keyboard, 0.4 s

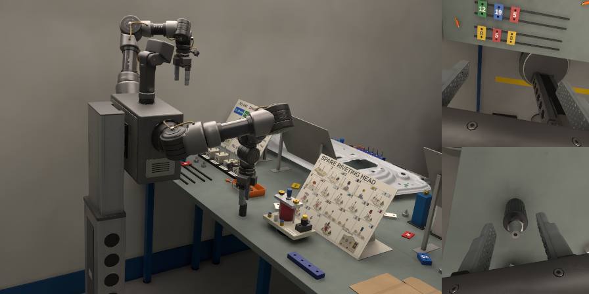R 164 888 1973, 0 100 0, 39 0 92, 52. L -157 499 2482, 0 100 0, 47 0 -88, 110. Base. Camera 961, 2 32 95, 100 -7 0

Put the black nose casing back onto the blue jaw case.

R> f30 s1
